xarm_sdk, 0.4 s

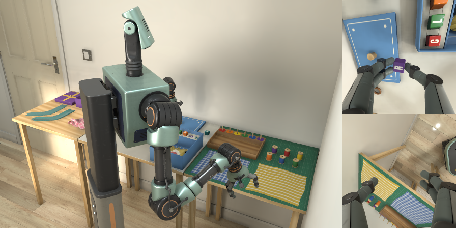R 433 -268 922, 42 0 -91, -85 34 -40, 92, tips 0 -55 146, 12 54 147, -12 54 147. L 446 487 929, 16 10 -98, -84 -51 -19, 20, tips 0 19 145, 12 -17 147, -12 -18 147. Base. Camera -313 -1114 1819, 38 81 -44, 91 -42 0
right.set_servo_cartesian([433.1, -268.1, 921.7, -156.3, 8.3, -108.0])
right.set_gripper_position(617)
right.move_thumb(0.0, -54.8, 145.5)
right.move_index(11.5, 53.8, 146.7)
right.move_middle(-11.5, 53.9, 146.8)
left.set_servo_cartesian([445.9, 487.5, 928.5, -169.1, 0.3, -58.5])
left.set_gripper_position(132)
left.move_thumb(0.0, 19.1, 145.5)
left.move_index(11.5, -17.1, 146.7)
left.move_middle(-11.5, -18.2, 146.5)
base.move(0.0, 0.0, 0.0)

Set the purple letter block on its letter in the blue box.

right.set_servo_cartesian([433.4, -268.2, 921.6, -156.3, 8.4, -108.0])
right.set_gripper_position(620)
right.move_thumb(0.0, -55.1, 145.5)
right.move_index(11.5, 54.2, 146.7)
right.move_middle(-11.5, 54.3, 146.8)
left.set_servo_cartesian([452.4, 414.0, 930.3, -169.1, 0.2, -55.6])
left.set_gripper_position(32)
left.move_thumb(0.0, 8.2, 141.7)
left.move_index(11.5, -8.8, 144.3)
left.move_middle(-11.5, -10.4, 144.3)
base.move(0.1, -0.1, 0.0)
